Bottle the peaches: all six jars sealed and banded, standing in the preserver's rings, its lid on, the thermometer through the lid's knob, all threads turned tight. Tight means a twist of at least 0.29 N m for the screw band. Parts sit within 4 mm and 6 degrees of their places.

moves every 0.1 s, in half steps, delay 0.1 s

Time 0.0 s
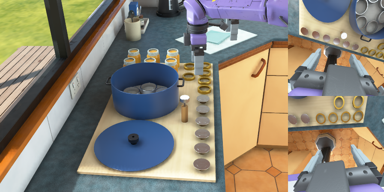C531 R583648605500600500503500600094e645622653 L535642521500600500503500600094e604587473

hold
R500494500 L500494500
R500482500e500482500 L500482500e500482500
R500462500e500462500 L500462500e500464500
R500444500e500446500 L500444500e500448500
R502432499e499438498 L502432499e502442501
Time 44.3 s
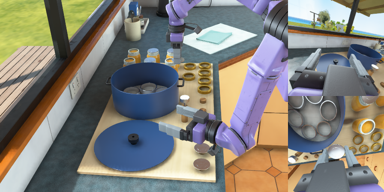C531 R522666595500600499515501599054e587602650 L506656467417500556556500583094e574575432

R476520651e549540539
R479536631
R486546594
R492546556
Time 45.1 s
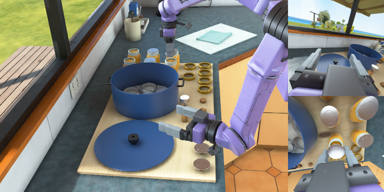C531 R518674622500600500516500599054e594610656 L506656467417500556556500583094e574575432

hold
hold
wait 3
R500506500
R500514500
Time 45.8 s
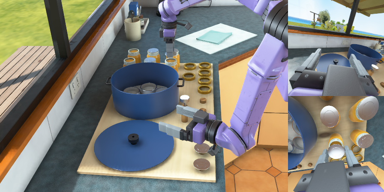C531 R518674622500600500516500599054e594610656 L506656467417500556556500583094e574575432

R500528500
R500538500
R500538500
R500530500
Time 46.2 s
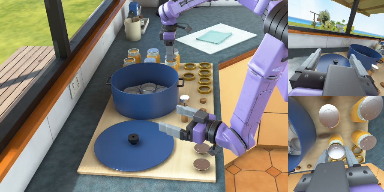C531 R518680622501600500516500599054e593611656 L506656467417500556556500583094e574575432

R500518500
R500508500500500500514
hold
hold
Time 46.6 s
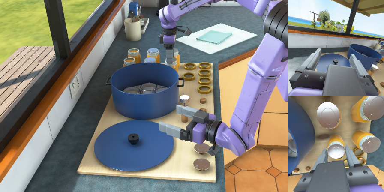C531 R518682622500600500516500599068e593611656 L506656467417500556556500583094e574575432

hold
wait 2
R500484500 L506502514498502499500
R502468499500498500500 L513504535497508497500
R509448490500484500500 L525508572493518494500
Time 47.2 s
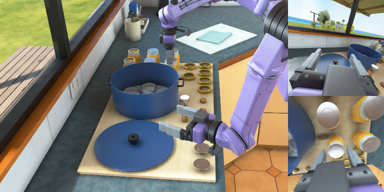C531 R518680622501600500515500599068e593611656 L507656468418501557557500582094e574574432

R523442479500464500506 L536510602492526491500
R547464451500436500500e524502511 L546512630492534491500
R573498427500412500500e525516513 L553514642492538491500
R591536405500392500500 L557514649494540492500
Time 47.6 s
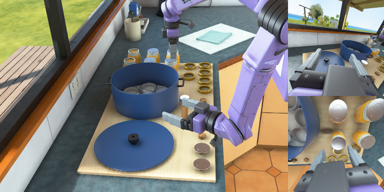C531 R523674616500600500488500599074e596610657 L513658486428507569569501572094e571573439

R600558396500380500500 L559514652495542495500
R603568392500374500500 L557512651499544498500
R605574393499374498500 L557512651502544499500
R600574397499378498500e482526497 L557510649504544501500
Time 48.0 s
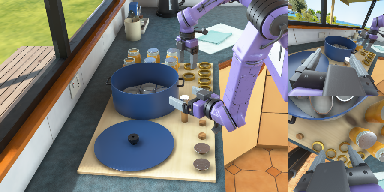C531 R539683600500600501428499570074e597614658 L522660511446510584584500554094e566574447

R591574407499388498500e470526489 L557508649508542502500
R567564432498410499500e474528490 L556508645511540505500
R543552458498438499500 L553506636513538506500
R521534479498464499500 L542504608511530505500
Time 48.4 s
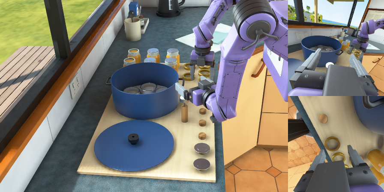C531 R552694587500600501403500522074e593618657 L531661534466504594594500534094e558579456

L530502577510522503500
L517500542506512502500
L509500519
hold
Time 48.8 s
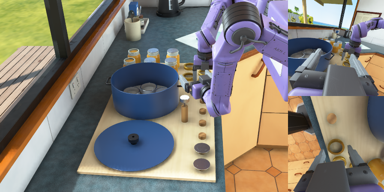C531 R553697586500600500401500515074e592619656 L535661544475500597597500525094e555583460

hold
hold
R499506502
R500516500
R500530500
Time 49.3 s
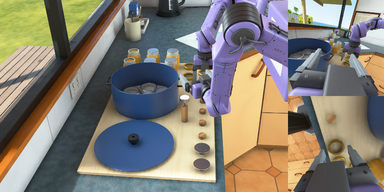C531 R553697586500600500401500515074e592619656 L535662544475500597597500525094e554583460

R500542500
R500542500
R502534501
R502520501
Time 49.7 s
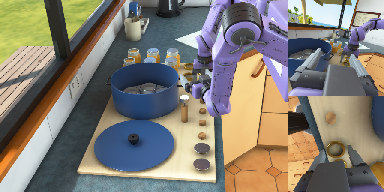C531 R552702586500600500401500515074e591620656 L535662544475500597597500525094e554583460

hold
hold
hold
R500500500500500500477
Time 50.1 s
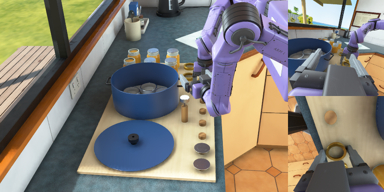C531 R553705586500600500401500515074e590621655 L535661544475500597597500525094e554583460

hold
hold
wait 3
R501486498
R498468501500494500500
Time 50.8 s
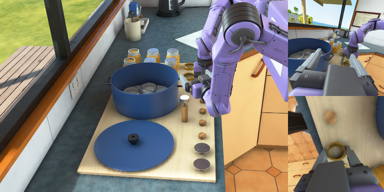C531 R553705586500600500401500515062e591621655 L535662544475500597597500525094e554583460

R489440509500468500500
R476418524500434500500e531482515
R454406545500400500500e537484517
R435408569500378500500
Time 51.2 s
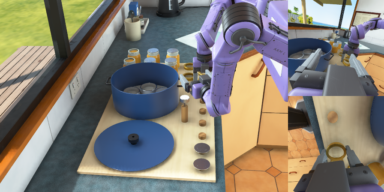C531 R551695588500600500400500495062e595618657 L535662544475500597597500525094e554583460

R415416588500366500500
R403426599500360500500
R397434606500356500500
R397442608501356502500
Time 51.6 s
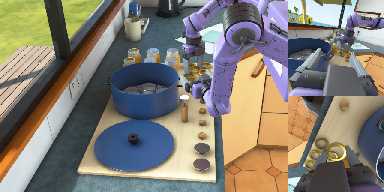C531 R537682602500600500428500430062e598616659 L535661544475500597597500525094e555583460

R400452604501362502500e483502493
R408468597501374502500e476510491
R430492572499400502500e477512492
R456512546500428500500
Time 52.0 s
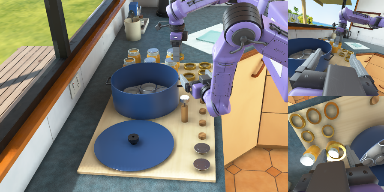C531 R522675618500600500494500400062e595617657 L535661544475500597597500525094e555583460

R477518521501458502500
R491512508
hold
hold
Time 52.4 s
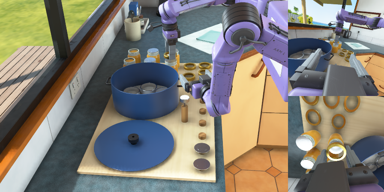C531 R517677622499600500519500402062e594618657 L535662544475500597597500525094e555583460

hold
hold
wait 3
R502506501
R502512501
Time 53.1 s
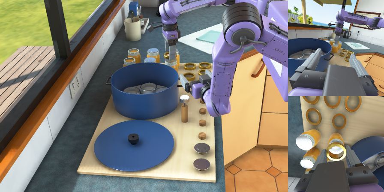C531 R517677622499600500519500402062e594618657 L535661544475500597597500525094e555583460

R502524499
R501532498
R501534498
R500526500
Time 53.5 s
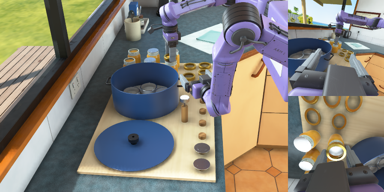C531 R518680622499600500519500402062e594619657 L535662544475500597597500525094e555583460

R500516500
R502508501500504500500
R502508501498524499500
R501508502499550498500
